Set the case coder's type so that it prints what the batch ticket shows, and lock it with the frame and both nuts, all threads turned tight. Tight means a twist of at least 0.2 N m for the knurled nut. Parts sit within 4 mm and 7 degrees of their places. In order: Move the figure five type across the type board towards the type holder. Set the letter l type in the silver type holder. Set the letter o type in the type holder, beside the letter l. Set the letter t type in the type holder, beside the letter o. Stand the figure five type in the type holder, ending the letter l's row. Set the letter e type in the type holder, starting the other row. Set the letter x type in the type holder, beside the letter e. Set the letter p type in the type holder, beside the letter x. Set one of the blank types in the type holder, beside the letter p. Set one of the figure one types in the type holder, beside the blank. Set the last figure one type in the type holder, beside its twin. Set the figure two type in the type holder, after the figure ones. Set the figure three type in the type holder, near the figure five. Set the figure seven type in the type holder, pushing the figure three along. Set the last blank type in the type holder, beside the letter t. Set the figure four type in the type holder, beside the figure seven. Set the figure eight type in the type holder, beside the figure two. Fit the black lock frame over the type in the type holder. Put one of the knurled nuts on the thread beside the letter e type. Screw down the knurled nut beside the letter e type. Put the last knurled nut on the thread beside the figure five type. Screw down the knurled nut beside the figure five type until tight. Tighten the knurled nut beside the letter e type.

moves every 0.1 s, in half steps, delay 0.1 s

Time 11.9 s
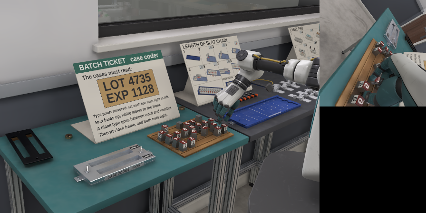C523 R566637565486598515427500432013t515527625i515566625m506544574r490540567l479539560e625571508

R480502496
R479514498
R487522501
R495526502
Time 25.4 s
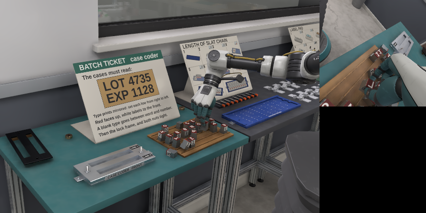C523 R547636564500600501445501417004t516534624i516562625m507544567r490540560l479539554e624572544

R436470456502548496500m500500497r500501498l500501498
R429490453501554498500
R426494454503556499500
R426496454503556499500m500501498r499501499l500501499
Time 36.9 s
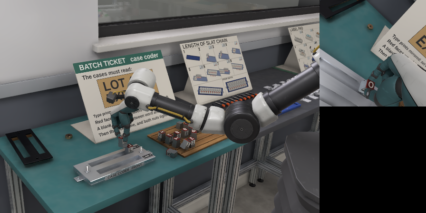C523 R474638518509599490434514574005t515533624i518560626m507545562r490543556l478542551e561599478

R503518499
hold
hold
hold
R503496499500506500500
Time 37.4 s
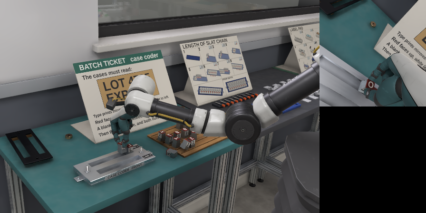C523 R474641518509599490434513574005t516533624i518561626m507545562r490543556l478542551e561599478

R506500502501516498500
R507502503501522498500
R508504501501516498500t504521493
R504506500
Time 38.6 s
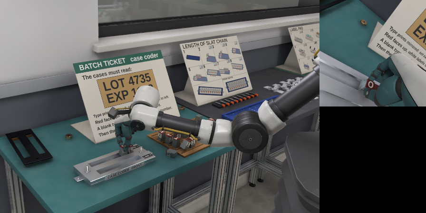C523 R476645519500600500442500582005t517533625i518561626m507545562r490543556l478542551e566605474

hold
R504498500
hold
hold
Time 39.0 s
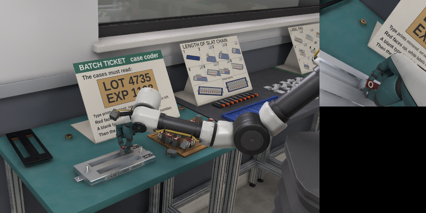C523 R477645520500600500442500582005t517533624i518561626m507545562r490543556l478542551e567605474

Rt503516495i501483494
Rt501506498i500494498
Rt500499500i500501500
Rt500497500i500503500
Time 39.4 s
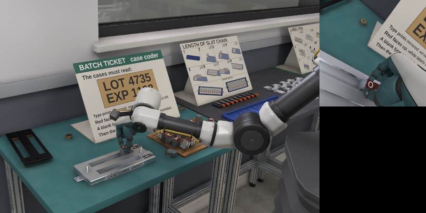C523 R477645520500600500442500582007t517531625i518562626m507545562r490543556l478542551e567605474

Rt500496500i500505500
Rt499495500i499505500m500499505r500499502l500500502
Rt498497500i498503500m500498507r500498506l501498505
Rm500498508r500498504l501496505
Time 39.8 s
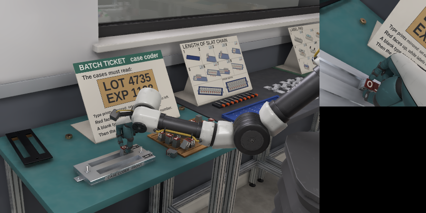C523 R477646520500600500443500582014t516527625i517567626m507543567r490542558l478541553e567605474

R501492498t499500500m500500506r500497504l501498505
R503476497r500498503l500500503
R507456499500496500500r500499503l500500503
R517450505500480500500m499500502
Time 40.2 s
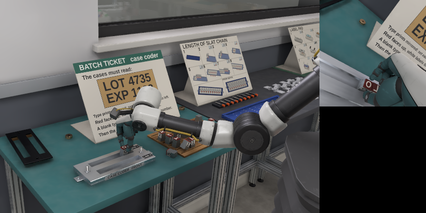C523 R477642520500600500442500581014t515526625i516567626m507543572r490539563l478539558e567605474

R531458513500464500500r500500502
R544474518500454500500
R546484519500450500500r500501501
R549490518500448500500r500501501
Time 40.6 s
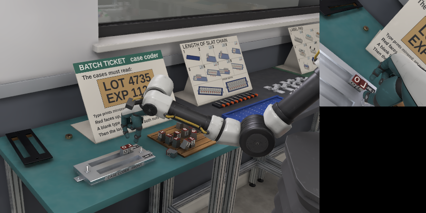C523 R484637523500600500422500563014t515526625i516567626m506543574r490539565l479539559e575610481

R547492517500448500500
R547492517500448500500
R547492517500448500500
R547490517500448500500
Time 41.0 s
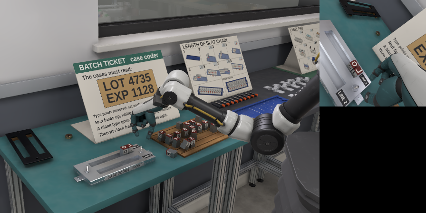C523 R493636527500600501405500532014t515526625i516567626m506543574r490540566l479539559e587613493

R549490518500448500500
R548490520497448501500
R548492520498448499500
R548492520498448499500
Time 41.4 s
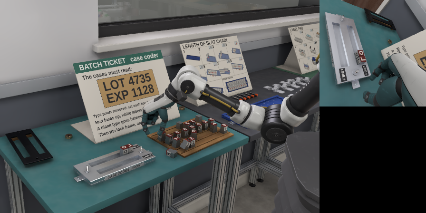C523 R502635531500600501400500497014t515526625i516567626m506543574r490540566l479539559e598610509

R546492519500448500500
R546492519497448501500
R546492519498450499500
R546494519498450499500
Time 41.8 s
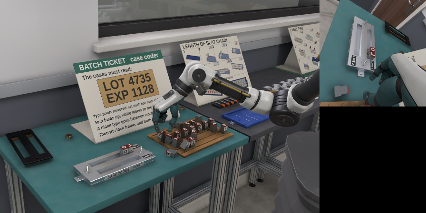C523 R511634535500600501407500462014t515526625i516567626m506543574r490540566l479539559e607601523

R544496518500452500500
R541500517500456500500
R535506515498462499500
R524518510498472499500
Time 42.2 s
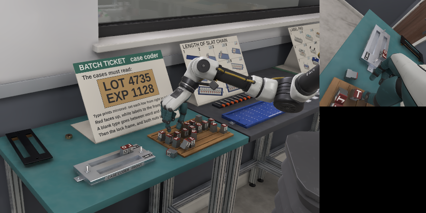C523 R519634538500600501423500436014t515526625i516567626m506543574r490540566l479539559e611594530

R516528504500484500500
R506524500500492500500
hold
hold
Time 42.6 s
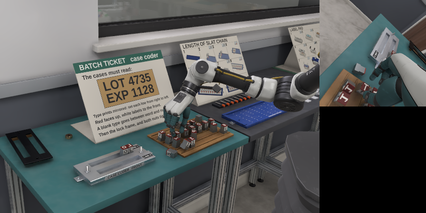C523 R521639539500600500428500430014t515526625i516567626m506543574r490540566l479539559e610595529

hold
R501506498
R499516497500502500500
R499522497
R501522498
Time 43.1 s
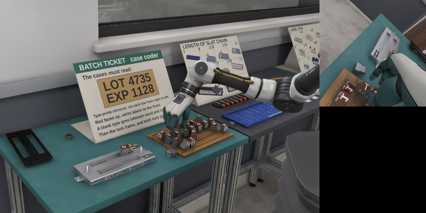C523 R521641539500600500428500431014t515526625i516567626m506543574r490540566l479539559e610596528

R501518498
R501514498
R501508498
hold
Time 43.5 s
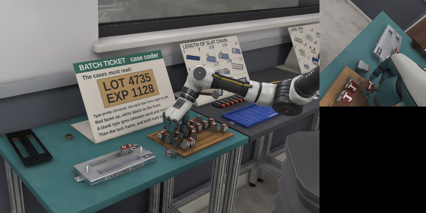C523 R521645539500600500428500431014t515526625i516567626m506543574r490540566l479539559e609598527

hold
hold
Rt500506500i500494500
hold
Rt500506500i500493500
